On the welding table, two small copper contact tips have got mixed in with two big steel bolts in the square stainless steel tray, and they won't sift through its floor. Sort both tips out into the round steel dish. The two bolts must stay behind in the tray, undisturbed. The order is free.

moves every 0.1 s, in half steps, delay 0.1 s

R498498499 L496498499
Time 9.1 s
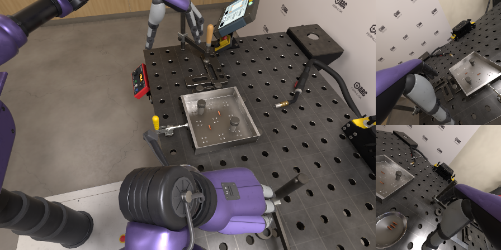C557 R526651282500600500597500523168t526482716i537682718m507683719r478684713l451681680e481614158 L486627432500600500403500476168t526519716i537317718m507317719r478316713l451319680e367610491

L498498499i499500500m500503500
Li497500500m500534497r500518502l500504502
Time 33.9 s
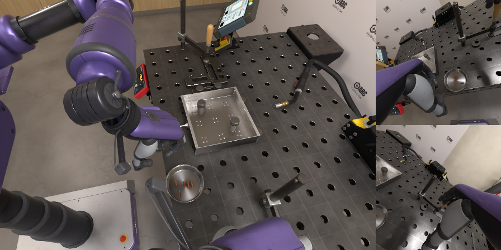C557 R532636253500600500597500523168t526481716i537682718m507683719r478684713l451681680e470608135 L476659318484598486419479446023t529452695i529383698m511424630r483430616l463432604e432577427

L488486506e496488499
hold
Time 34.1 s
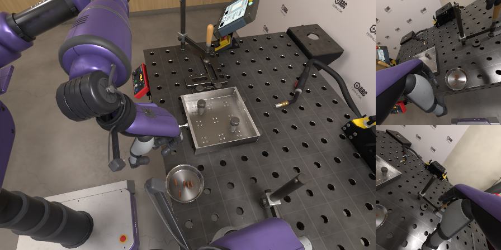C557 R532636253500600500597500523168t526481716i537682718m507683719r478684713l451681680e470609135 L474658319483598487419478446023t529452695i529383698m511424630r483430616l463432604e431574427

L497498498
hold
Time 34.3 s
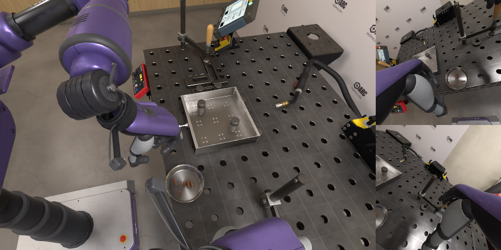C557 R532636253500600500597500523168t526481716i537682718m507683719r478684713l451681680e470609135 L474658319482597487419477446023t529452695i529383698m511424630r483430616l463432604e431574427

hold
hold
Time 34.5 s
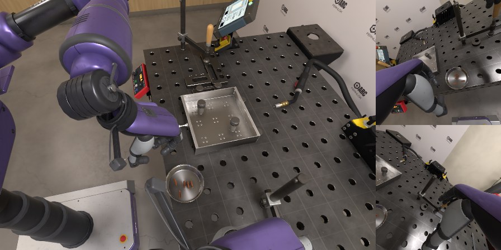C557 R532636253500600500597500523168t526481716i537682718m507683719r478684713l451681680e470609135 L474658319481597487419477446023t529452695i529383698m511424630r483430616l463432604e431574427

hold
hold
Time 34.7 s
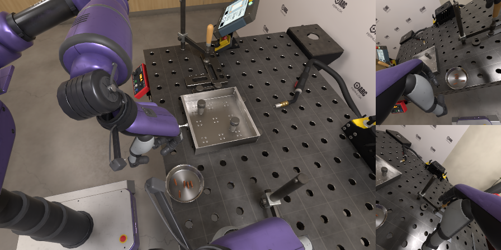C557 R532636253500600500597500523168t526481716i537682718m507683719r478684713l451681680e470609135 L474658319481597487419477446023t529452695i529383698m511424630r483430616l463432604e431574427

hold
hold
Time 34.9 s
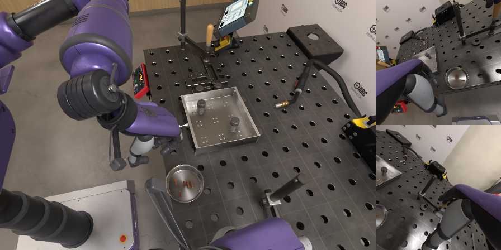C557 R532636253500600500597500523168t526481716i537682718m507683719r478684713l451681680e470609135 L474658319481597487419477446023t529452695i529383698m511424630r483430616l463432604e431574427

hold
hold
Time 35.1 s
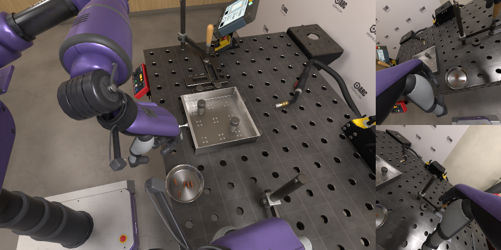C557 R532636253500600500597500523168t526481716i537682718m507683719r478684713l451681680e470609135 L474658319481597487419477446023t529452695i529383698m511424630r483430616l463432604e431574427

hold
hold
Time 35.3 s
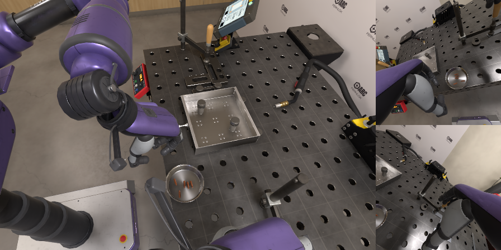C557 R532636253500600500597500523168t526481716i537682718m507683719r478684713l451681680e470609135 L474658319481597487419477446023t529452695i529383698m511424630r483430616l463432604e431574427

hold
hold
